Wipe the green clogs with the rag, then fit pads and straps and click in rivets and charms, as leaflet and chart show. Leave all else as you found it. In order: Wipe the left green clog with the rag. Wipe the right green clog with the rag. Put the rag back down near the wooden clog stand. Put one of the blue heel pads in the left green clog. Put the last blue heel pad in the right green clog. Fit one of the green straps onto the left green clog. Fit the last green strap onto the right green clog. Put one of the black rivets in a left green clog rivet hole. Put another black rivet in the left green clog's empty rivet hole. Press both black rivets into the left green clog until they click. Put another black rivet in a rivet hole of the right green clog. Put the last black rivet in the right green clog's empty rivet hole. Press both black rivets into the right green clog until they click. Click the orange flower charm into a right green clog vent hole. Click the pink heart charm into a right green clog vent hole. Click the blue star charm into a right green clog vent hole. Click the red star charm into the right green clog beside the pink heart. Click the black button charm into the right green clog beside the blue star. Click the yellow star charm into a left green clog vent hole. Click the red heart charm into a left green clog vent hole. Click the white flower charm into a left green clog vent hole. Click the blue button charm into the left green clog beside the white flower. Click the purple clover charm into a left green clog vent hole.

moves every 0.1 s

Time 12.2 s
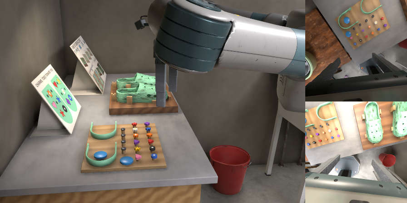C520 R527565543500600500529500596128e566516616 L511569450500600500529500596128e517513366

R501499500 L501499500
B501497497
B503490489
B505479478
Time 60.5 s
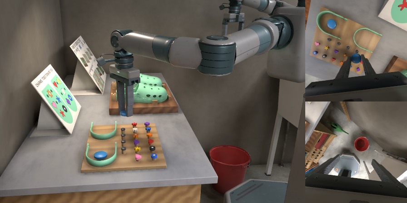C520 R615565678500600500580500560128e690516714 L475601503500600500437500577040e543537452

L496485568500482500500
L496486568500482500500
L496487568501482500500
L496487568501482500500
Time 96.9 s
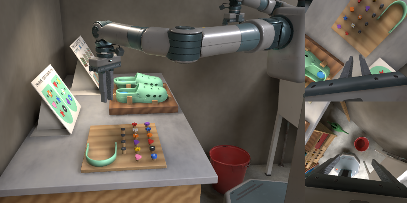C520 R616565678500600500580500560128e691516714 L456597519500600500447500415024e526532469

L505506433500480500500e525506472
L506507433500480500500e524505474
L506507433500481500500e523504477
L506508433499482500500e520502480
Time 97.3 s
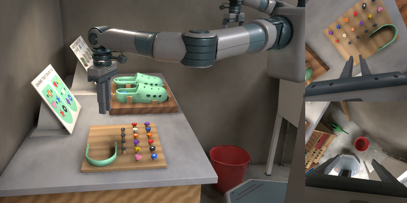C520 R615565678500600500580500560128e691516714 L457599496500600501468501405024e535534459

L505508434499482500500e519503483
L505509434499483500500e517502485
L505510434500483500500e516504487
L505511433500485500500
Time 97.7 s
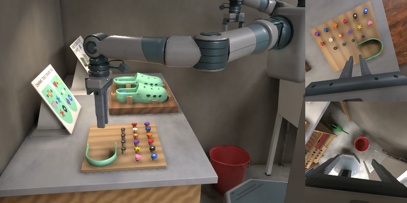C520 R615565678500600500580500560128e691516714 L459603473500600500488500401024e542535453

L505512434500485500500
L505514437499487501500
L505514443499488501500e504503496
L505513453499491501500e501506498
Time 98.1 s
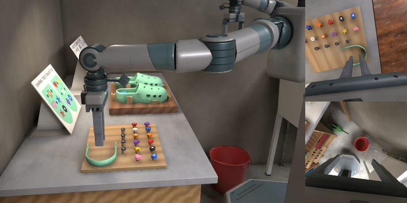C520 R616565678500600500580500560128e691516714 L460608452500600501504501400024e545536450

L504510464499493500500
L503506478
hold
hold
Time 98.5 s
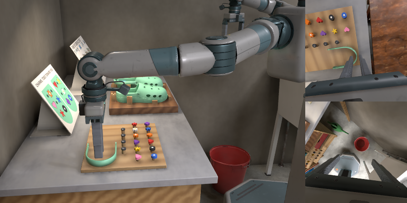C520 R615565678500600500580500560128e691516714 L461611442500600500510500401024e545537450

hold
L501506500500500501500
L501513500
L502518500
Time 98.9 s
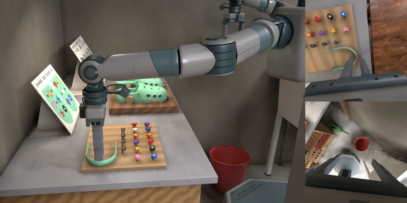C520 R616565678500600500580500560128e691516714 L461614442500600500510500401024e545537450

L501516500
L501509500
L501503500
hold
hold
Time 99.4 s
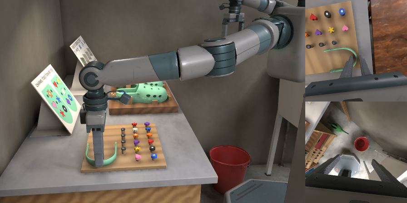C520 R615565678500600500580500560128e691516714 L461617442500600500510500401024e545538450

L502499500500500501476
hold
hold
hold
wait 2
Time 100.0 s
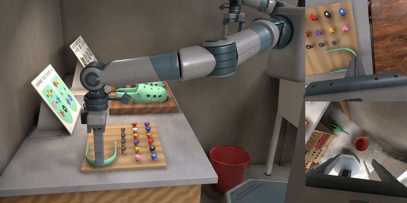C520 R615565678500600500580500560128e691516714 L461617442499600500510500401005e546538450

L501494500
L500487501
L496481508500502500500
L488478519500505500500
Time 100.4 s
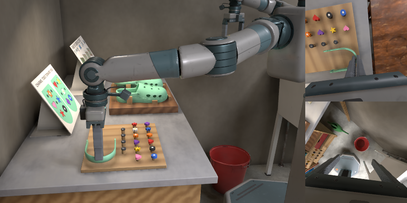C520 R616565678500600500580500560128e691516714 L460613444499600500509500400005e546537450

L482477532500510500500e479497515
L478477544499514500500e475498519
L478476552499517500500
L481476557499518500500
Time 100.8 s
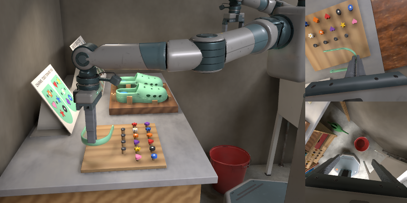C520 R615565679500600500580500560128e691516714 L452606458499600499493499400005e539536455

L485477559500520500500
L489479561500521500500
L490480562500522500500
L492481561499522500500e480498521
